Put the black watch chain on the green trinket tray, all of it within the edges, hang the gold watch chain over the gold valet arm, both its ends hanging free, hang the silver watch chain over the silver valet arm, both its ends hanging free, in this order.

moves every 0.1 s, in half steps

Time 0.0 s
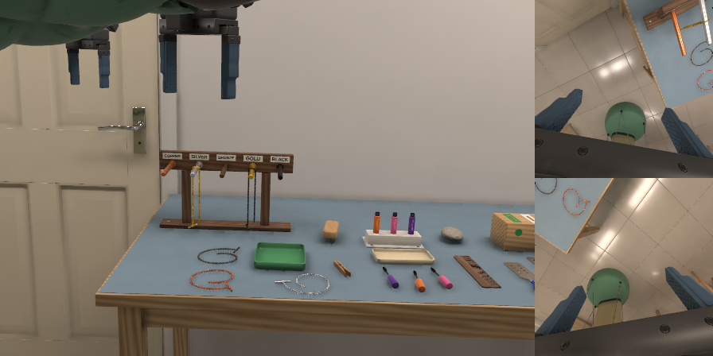C513 R477516445500600500577500437110e493479320 L397523570500600500577500437110e271485561

R497496499500500500495 L497498499
R498500508500502500500
R500504523501504497485
R502512547501508497500
R505518569501514497490
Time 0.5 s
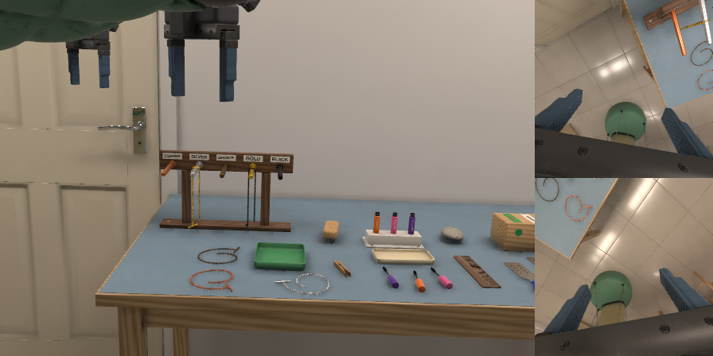C513 R478518451501600500574499433086e494478325 L397523570500600500577500437110e272485561

R507526588500518496500e511482598 L496498500
R511528598501518495490
R511526602501518495500
R509530603502520496489
R509530603504520495500e499496614
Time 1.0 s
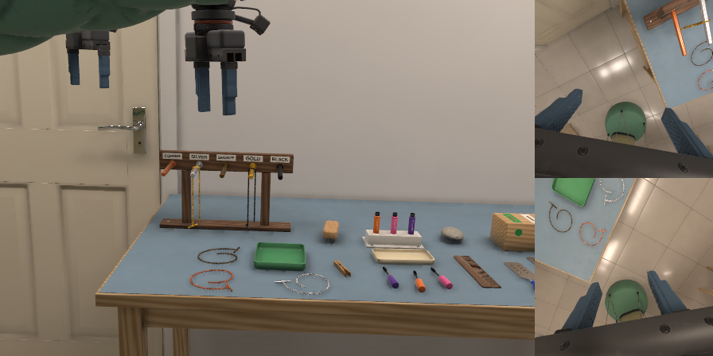C513 R481526478504600500562497421064e495475349 L397523571500600500577500437110e271485561

R511530602503520494490e495496614
R512528604503520494500e491500616
R510528605503520494490e488510615 L497496499
R511528602504520495500e484512616 L499498498
R513528601504520495489e480516613
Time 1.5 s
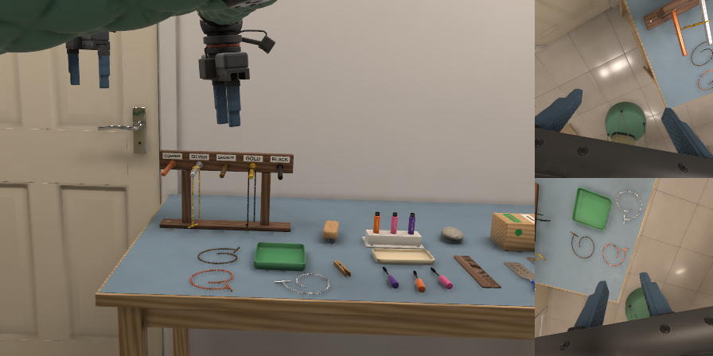C513 R484535505508600501546497411035e493474375 L397523571500600500577500437110e271485561

R514530603506520494500e474514619 L498496497
R513530601506520494492e471520617
R512526600504520495500
R512528600504520495500
R513528601505520493500
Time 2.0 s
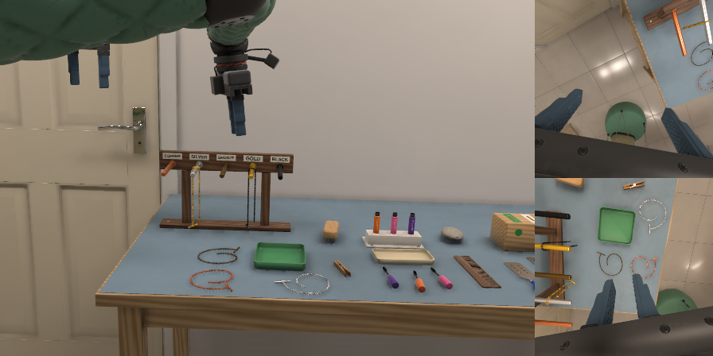C513 R488544533513599501529498404025e485477402 L397523571500600500577500437110e271485561

R513530601505518493500
R512528600506518494500
R513528599506520494500
R514528600506520494500
R513530599506520494500
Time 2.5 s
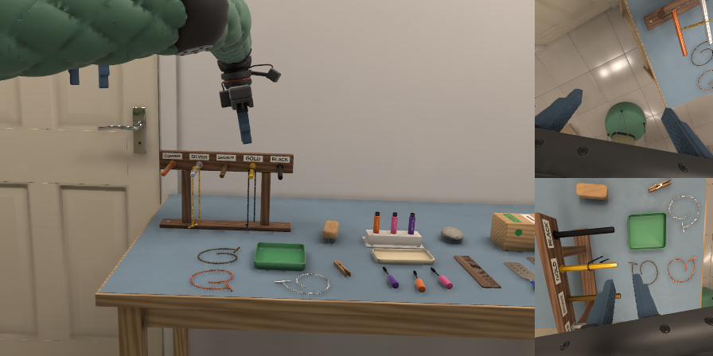C513 R491552561517599502511500401025e472485429 L397523571500600500577500437110e271485561

R513530590507518496500
R512534576505516497500
R510532552503512498500
R504526530503508498500
R504514511503506498500
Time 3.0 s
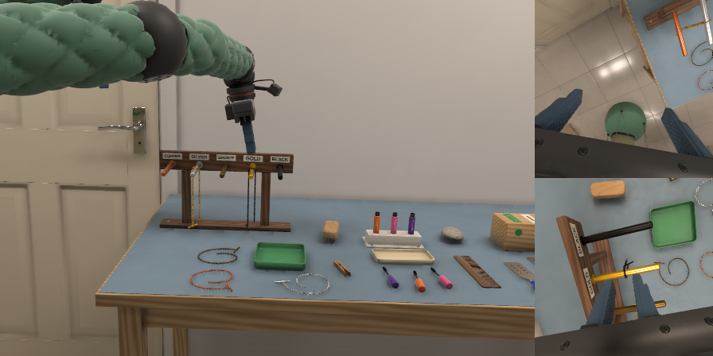C513 R493561577519598502499502400025e455496449 L397523571500600500577500437110e271485561

hold
hold
hold
R500500496
R500512496
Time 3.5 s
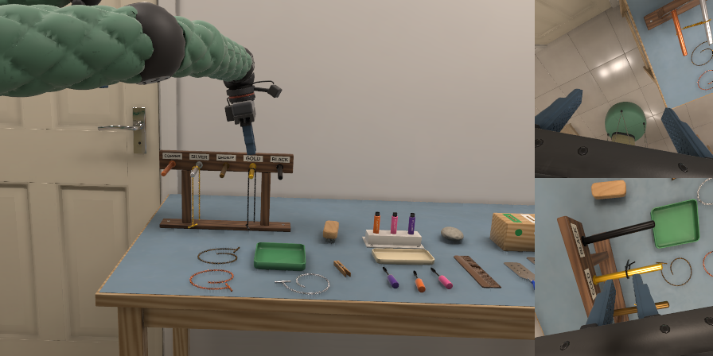C513 R493562578519598503499503400025e454496450 L397523571500600500577500437110e271485561

R501524495
R500534493
R501538490
R500530493
R500518493
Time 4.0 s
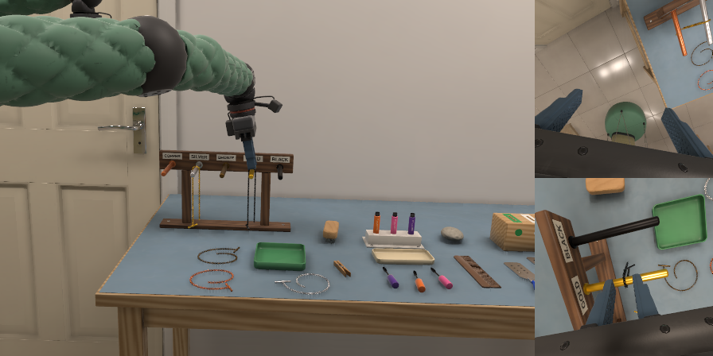C513 R494571577519598503499503400025e455501450 L397523571500600500577500437110e271485561

R497506495
R499502494
R500500496500500500475
hold
hold
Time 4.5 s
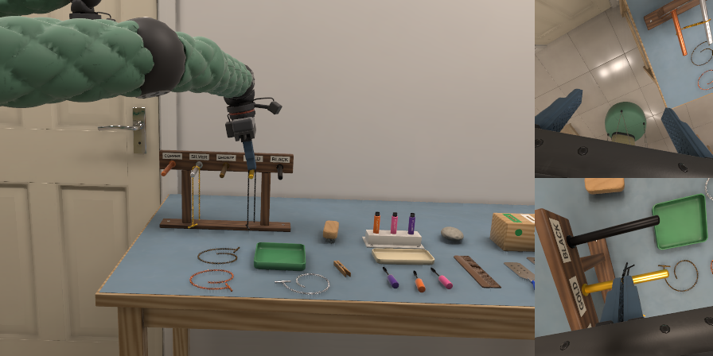C513 R494571577519598503499503400003e455502451 L397523571500600500577500437110e271485561

hold
hold
hold
hold
hold
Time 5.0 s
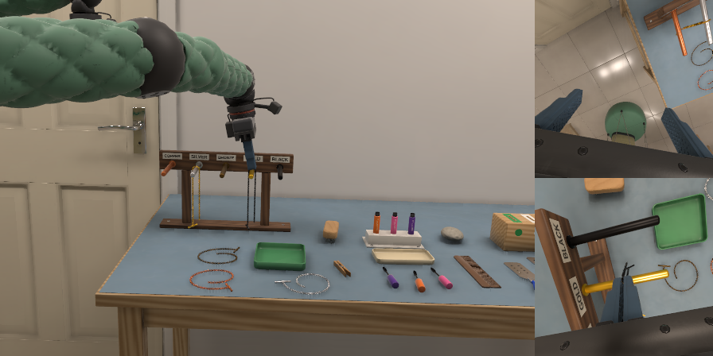C513 R494571577519598502499503400003e454502451 L397523571500600500577500437110e271485561

hold
hold
R498500497
hold
hold
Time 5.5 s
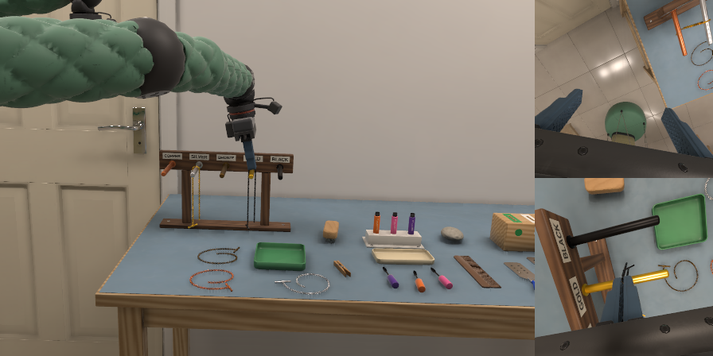C513 R494571577519598502499503400003e454502451 L397523571500600500577500437110e271485561

hold
hold
hold
hold
hold
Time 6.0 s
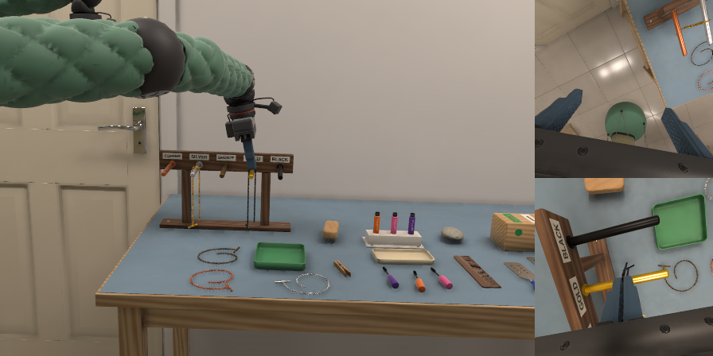C513 R494571577519598502499503400003e454502451 L397523571500600500577500437110e271485561

hold
hold
hold
hold
hold
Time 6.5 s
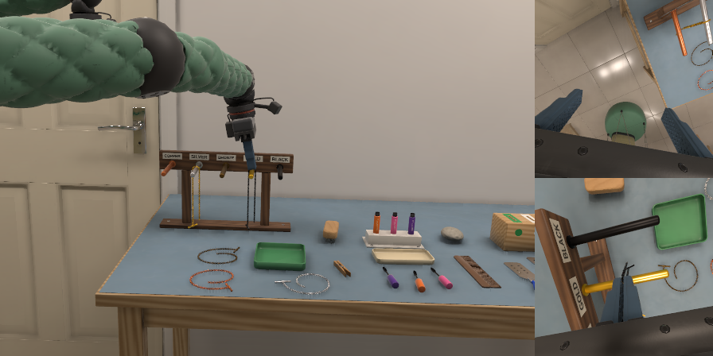C513 R494571577519598502499503400003e454502451 L397523571500600500577500437110e271485561

hold
hold
hold
hold
hold
hold
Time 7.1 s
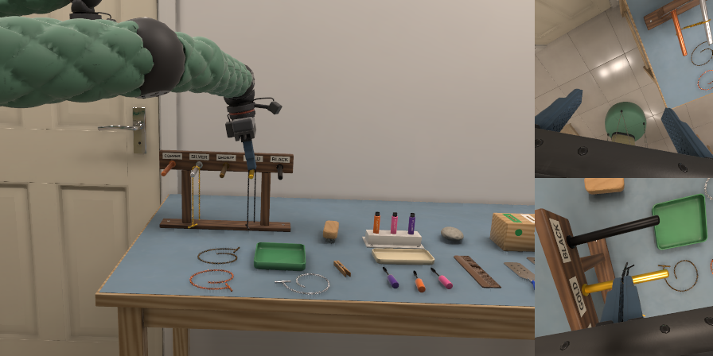C513 R494571577519598502499503400003e454502451 L397523571500600500577500437110e271485561

hold
hold
hold
hold
hold
hold
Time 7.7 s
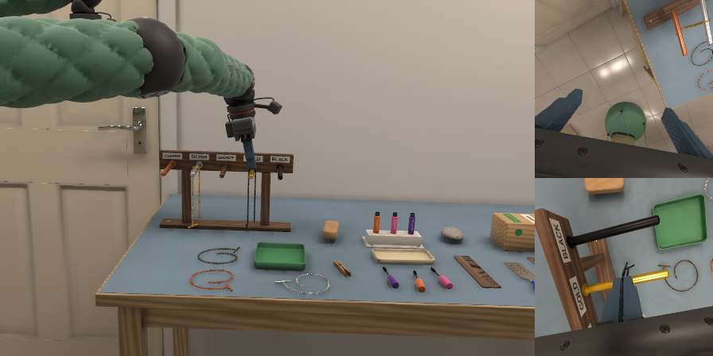C513 R494571577519598502499503400003e454502451 L397523571500600500577500437110e271485561

hold
R498492497
R499486494
R500480488
R500478479
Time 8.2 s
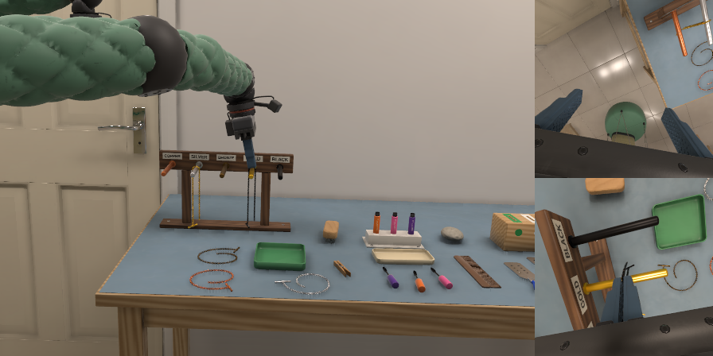C513 R494570577519598503499503400002e456500450 L397523571500600500577500437110e271485561

R498476469501498502500
R497476460502500503500e514494487
R500482449500500504500
R502488439500500504500
R510494429501500506500
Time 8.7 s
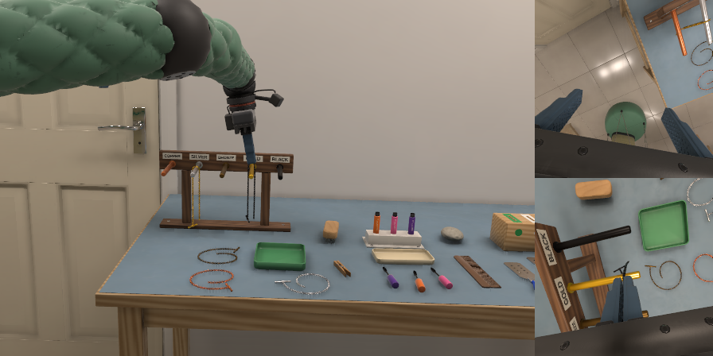C513 R494566566518598504499504400002e467494437 L397523571500600500577500437110e271485561

R520498426501500506500
R530498432500500507500
R540498437500500507500
R548500447501500506500
R548500456501500506500
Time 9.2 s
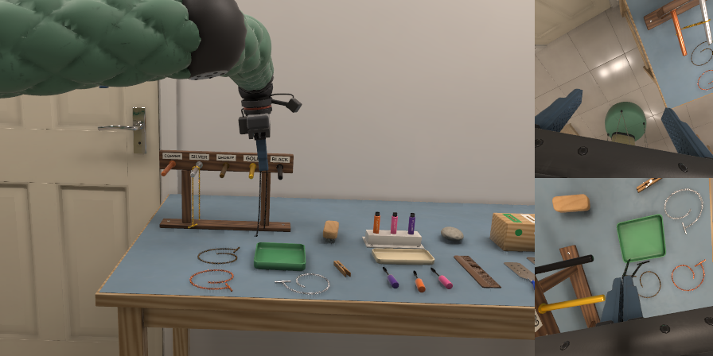C513 R502566550512599505499505400002e478493421 L397523571500600500577500437110e271485561

R545500467500500504500
R539498475499500503500
R527498482501500502500
R516498488
R507498492
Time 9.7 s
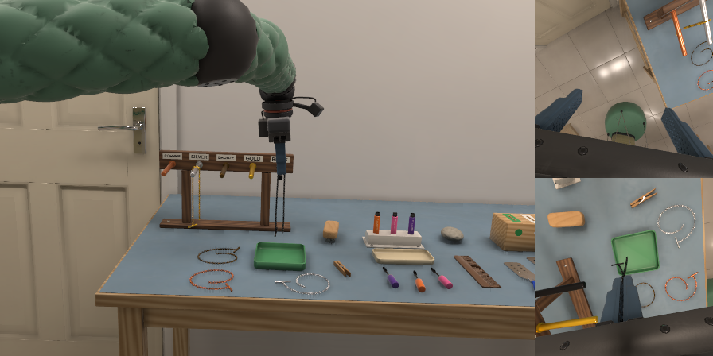C513 R511567544509599505499505400002e481494416 L397523571500600500577500437110e271485561

hold
hold
hold
hold
hold
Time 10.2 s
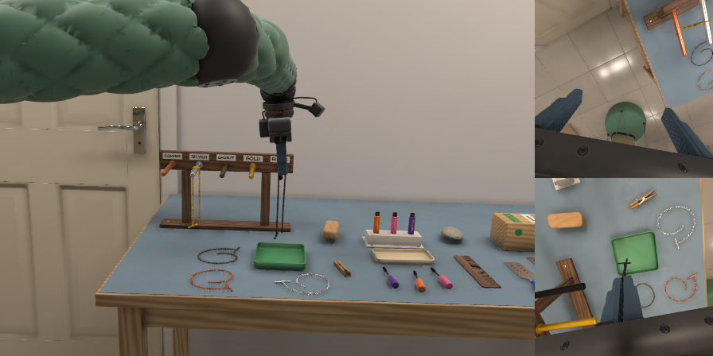C513 R512567544509599505499505400002e482494416 L397523571500600500577500437110e271485561

R500494496
hold
hold
hold
hold
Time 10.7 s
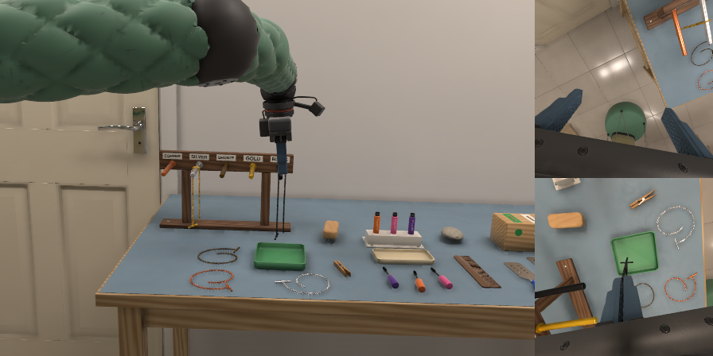C513 R512566544509599505499505400002e482494416 L397523571500600500577500437110e271485561

hold
hold
R498496497
hold
hold
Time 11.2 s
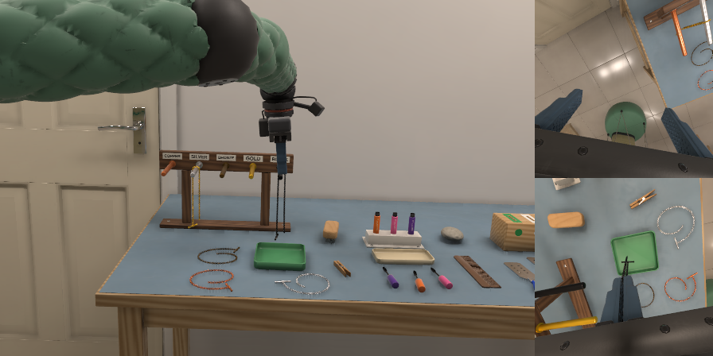C513 R511566544509599505499505400002e482494416 L397523571500600500577500437110e271485561

hold
hold
hold
hold
hold
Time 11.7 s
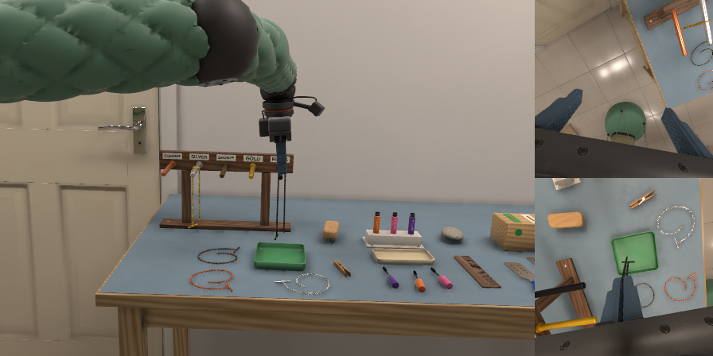C513 R511566544509599505499505400002e482494416 L397523571500600500577500437110e271485561

R500500496
R500510496
R501524497
R499542498
R498556497
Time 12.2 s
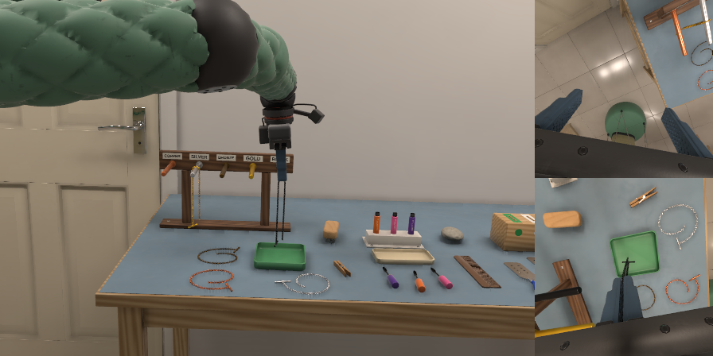C513 R511572544509599505499505400002e482497416 L397523571500600500577500437110e271485561

R500560493
R500562488
R499562482e491540521
R499562478e494542517
R500562479
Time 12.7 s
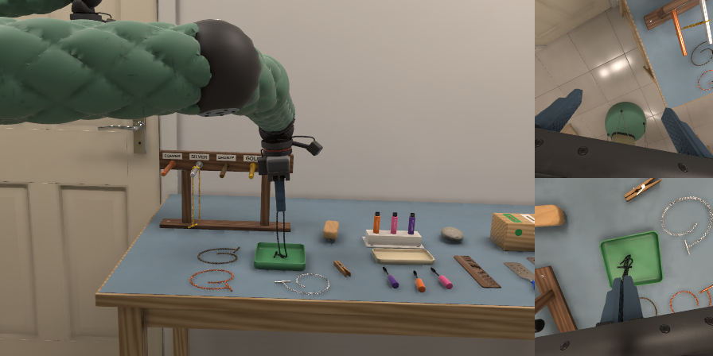C513 R511589541509599505499505400002e483504415 L397523571500600500577500437110e271485561

R500566479
R498564480
R500562479
R498558480
R498556480
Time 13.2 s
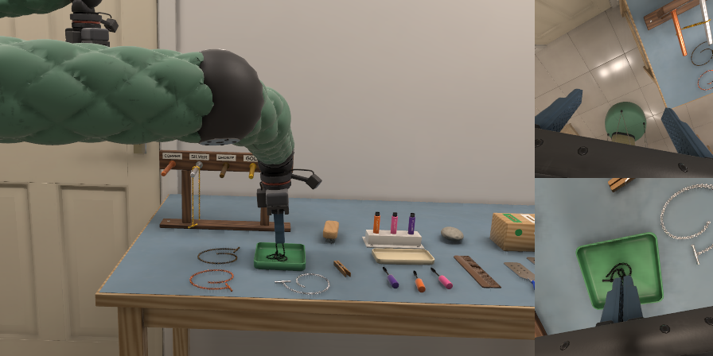C513 R511606537509599505499505400002e484513413 L397523571500600500577500437110e271485561

R498542485
R498524489
R499512494
hold
hold
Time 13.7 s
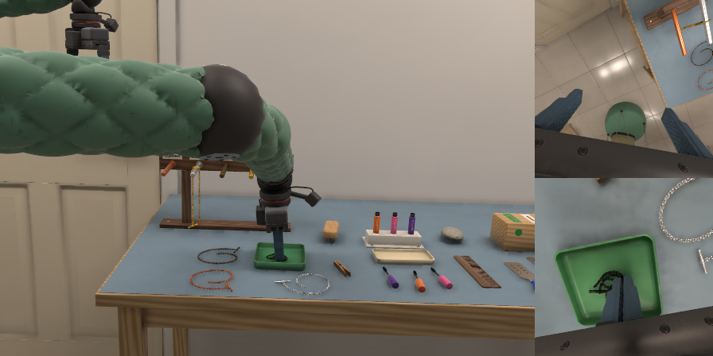C513 R511613535509599505499505400002e484517412 L397523571500600500577500437110e271485561

hold
R499496498500500500522
hold
hold
hold
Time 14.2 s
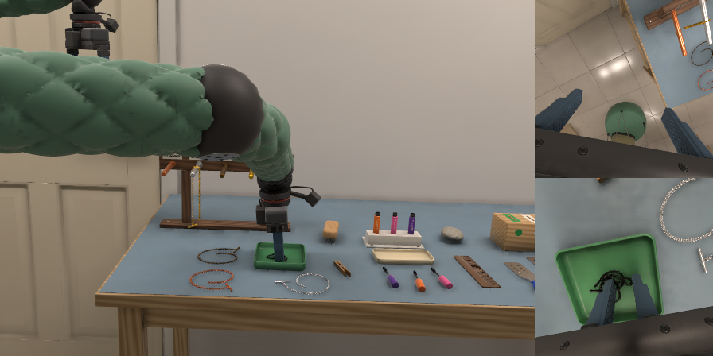C513 R511613535509599505499505400024e484517413 L397523571500600500577500437110e271485561

hold
hold
R498480497
R496460498
R493432500
R486416504e492470518
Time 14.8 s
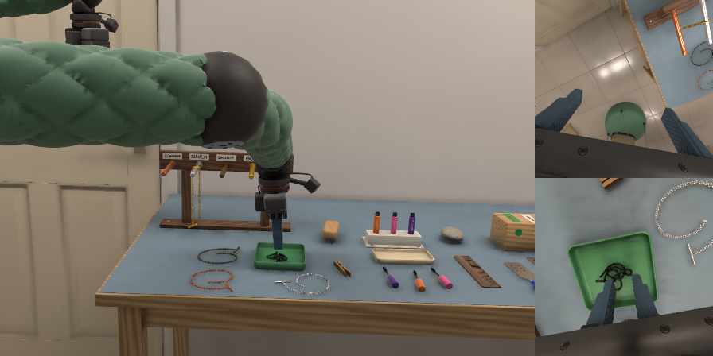C513 R510604535509599505499505400024e485513411 L397523571500600500577500437110e271485561

R474404515e488462530
R462400527499500498500
R454404536
R450408541499500498500
R448410542
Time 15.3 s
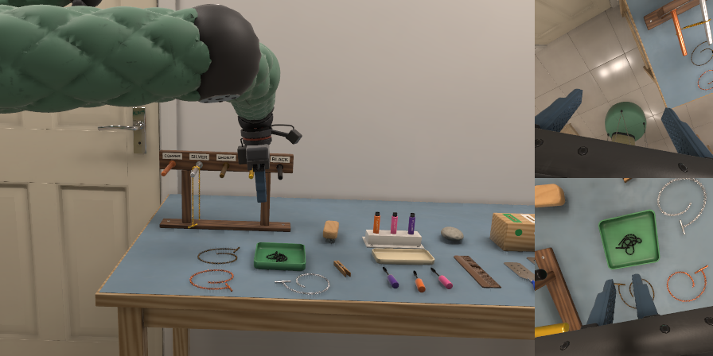C513 R500582543510599505499505400024e483499415 L397523571500600500577500437110e271485561

R448410542499500498500
R440418549499500498500
R432432554499500498500
R420454561499500498500
R415472565
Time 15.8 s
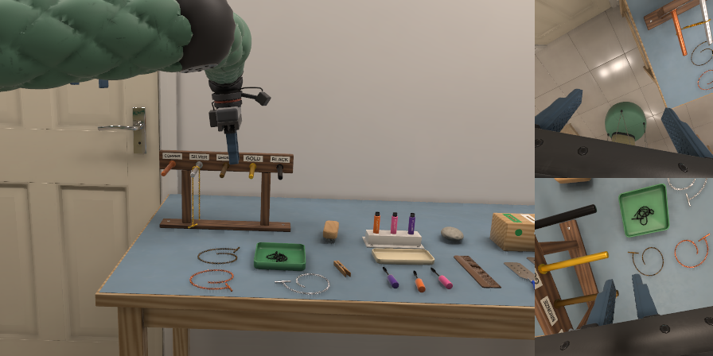C513 R481563559512599504499504400024e474491428 L397523571500600500577500437110e271485561

R415486568501500497500e430510594
R417492564e428512591
R423492559501500497500
R432494551499500498500
R453496534
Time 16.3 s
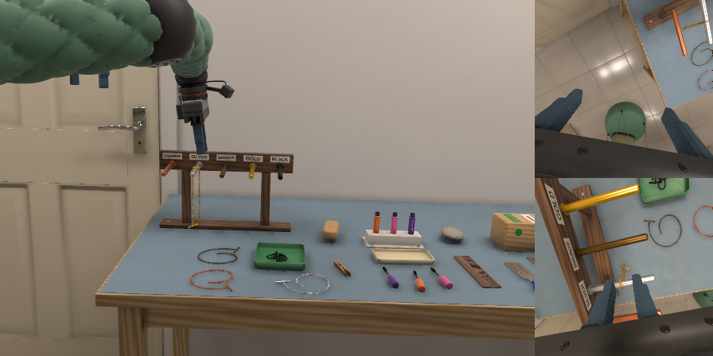C513 R461561575514599503499503400024e459490445 L397523571500600500577500437110e271485561

R468496521
R486496508
hold
hold
hold
hold
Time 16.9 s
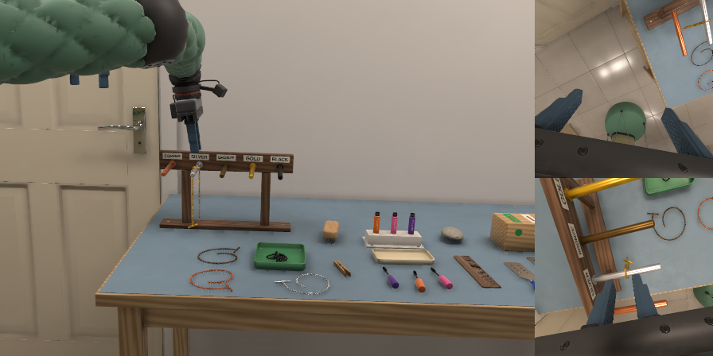C513 R459562577514599503499503400024e456490448 L397523571500600500577500437110e271485561

hold
hold
R501496495
hold
hold
R500496496
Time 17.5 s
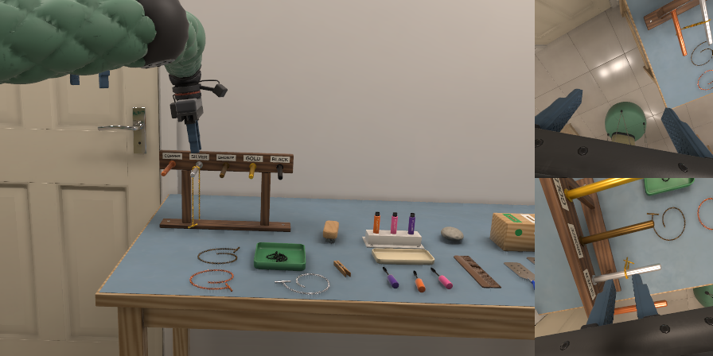C513 R459561577514599503499503400024e456490448 L397523571500600500577500437110e271485561

R500498496
R500510496
R500524496
R500536496
R500540496
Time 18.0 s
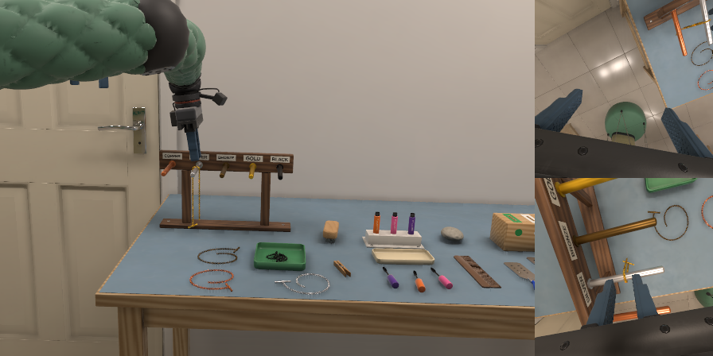C513 R459566577514599503499503400024e456493448 L397523571500600500577500437110e271485561

R500532496
R500520496
R500506496
hold
R500502496500500500476
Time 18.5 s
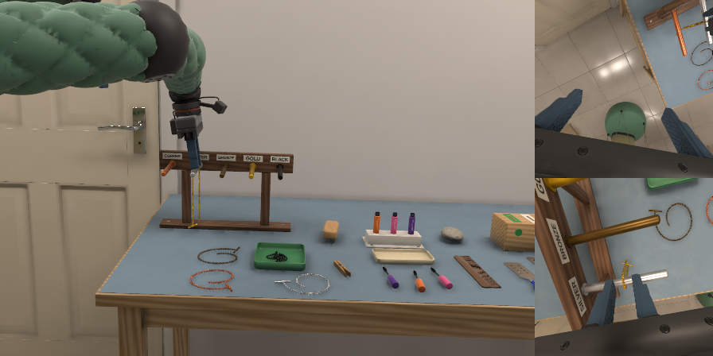C513 R459571577514599503499503400024e456496448 L397523571500600500577500437110e271485561

hold
hold
hold
hold
hold
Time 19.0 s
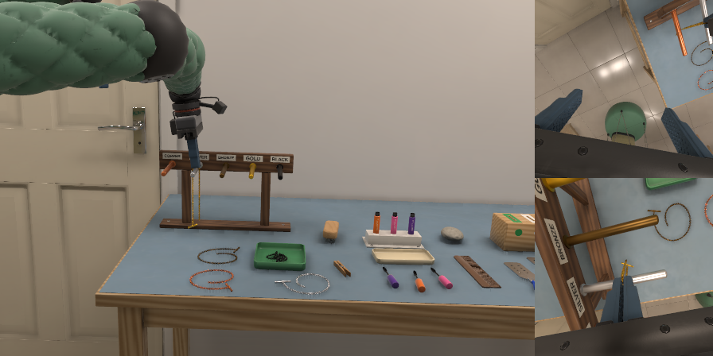C513 R459571577514599502499502400003e456496449 L397523571500600500577500437110e271485561

hold
hold
R502488499
R501478497
R500470488
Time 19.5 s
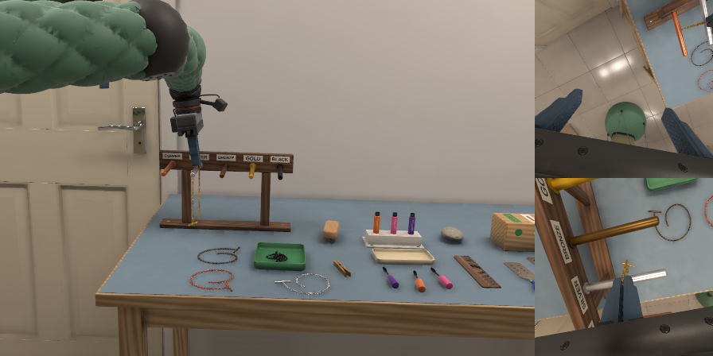C513 R459569577514599503499503400002e456495448 L397523571500600500577500437110e271485561

R499472478
R498480462
R498490448
R500496436
R501496430
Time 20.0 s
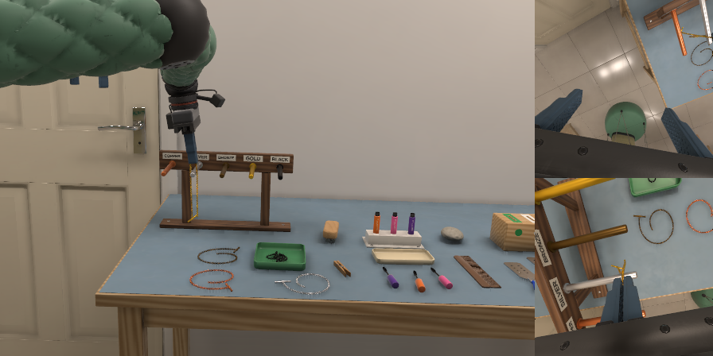C513 R458566565514599503499503400002e465490439 L397523571500600500577500437110e271485561

R505498430
R510498438e524500470
R524498454
R537494472
R554496482
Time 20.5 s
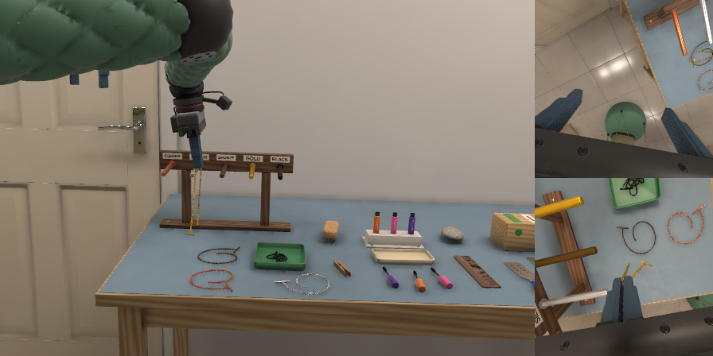C513 R464566554514599503499503400002e473487427 L397523571500600500577500437110e271485561

R570498489
R582498494
R588496495
R583496496
R572496497
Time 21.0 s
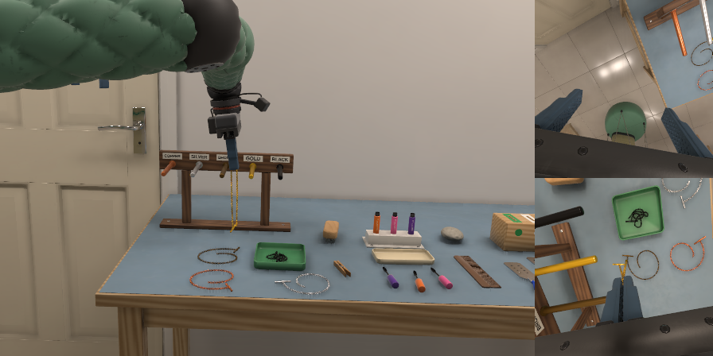C513 R484567553513599503499503400002e476490425 L397523571500600500577500437110e271485561

R555498507
R539498519
R522500534
R511500542
R506500545
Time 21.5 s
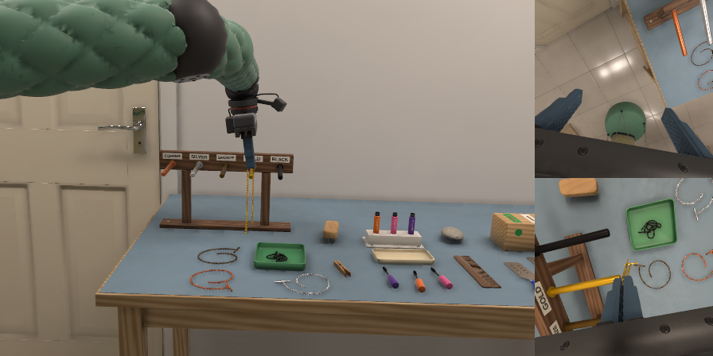C513 R493567561513599502499503400002e471494432 L397523571500600500577500437110e271485561

R502500543
R500502539
R501504534
R504506530
R503506529
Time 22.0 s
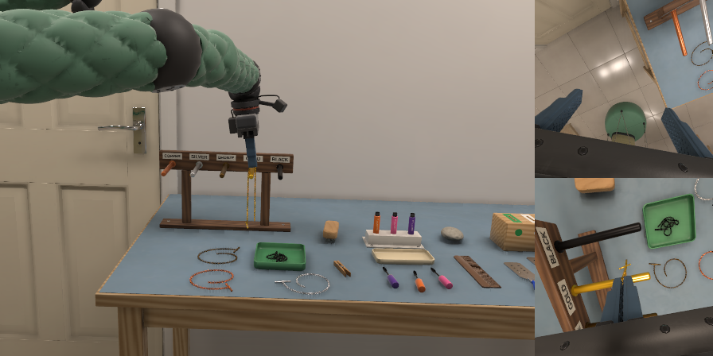C513 R494569572513599503499503400002e461499444 L397523571500600500577500437110e271485561

R501504522
R500502516
R500500504
R499498498
hold
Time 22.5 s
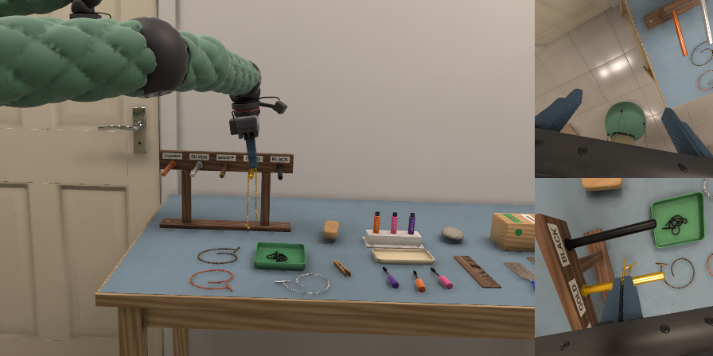C513 R495570576514599503499503400002e456501450 L397523571500600500577500437110e271485561

hold
hold
hold
hold
R498498497
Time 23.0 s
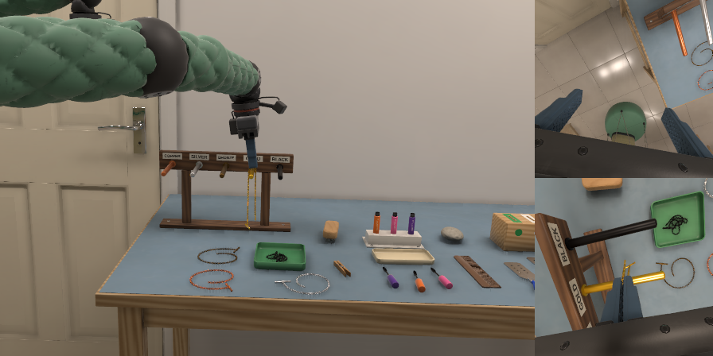C513 R494570576514599503499503400002e455501450 L397523571500600500577500437110e271485561

hold
R499496494
hold
hold
hold
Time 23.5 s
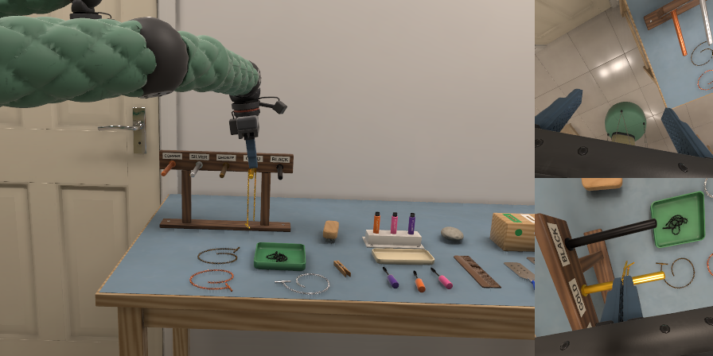C513 R494570576514599503499503400002e455501450 L397523571500600500577500437110e271485561

R497496495500500500522
hold
R500496496
hold
hold
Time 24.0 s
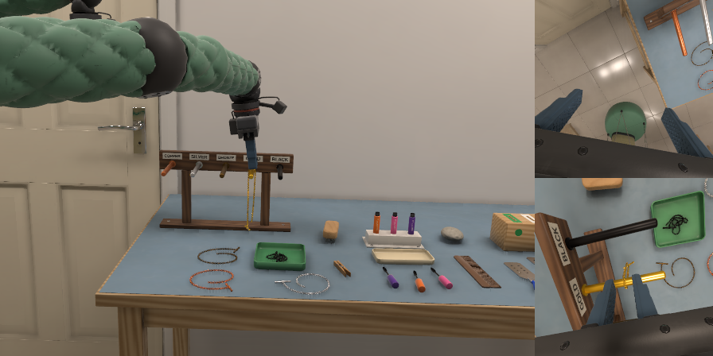C513 R494570576514599503499503400024e455502450 L397523571500600500577500437110e271485561

hold
hold
hold
hold
R499486494502506499500
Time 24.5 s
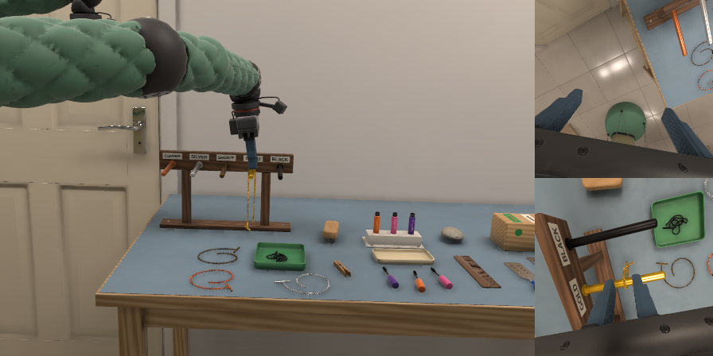C513 R494570576514599503499503400024e455502450 L397523571500600500577500437110e271485561

R499476491503512501500
R505468485504520502500
R511468475504526502500
R521476460504530502500
R531486445503534505500
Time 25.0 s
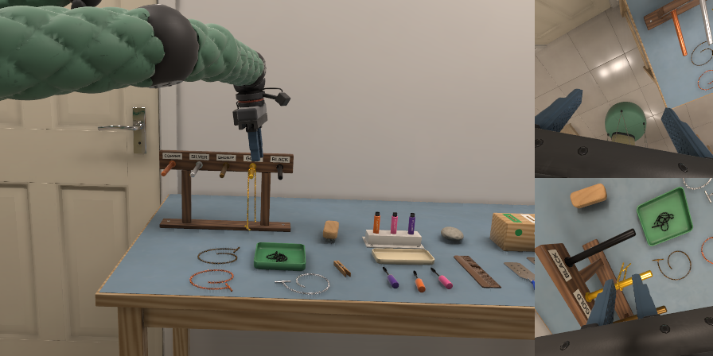C513 R498564570513599503477506403024e460497445 L397523571500600500577500437110e271485561

R536496438503534505500
R535498436505534504500
R535500436505536504500e526506473
R532502440503536505500
R533506441502536503500
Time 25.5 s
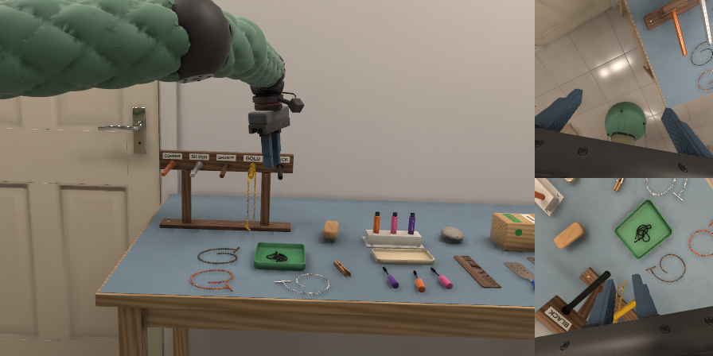C513 R506565557510599503450507414024e472494430 L397523571500600500577500437110e271485561

R534516439502536503500
R533522441502534503500 L501496497
R531526445502534503500
R529532446502534503500
R531534445503536505500
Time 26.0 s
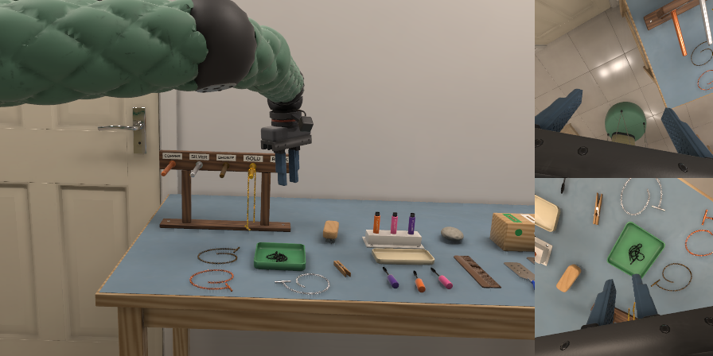C513 R515573541507600501423507437024e481496418 L397523571500600500577500437110e271485561

R527534447502534503500
R529534446500536504500
R529536446500536504500
R530536448502534503500
R527536447501534502500
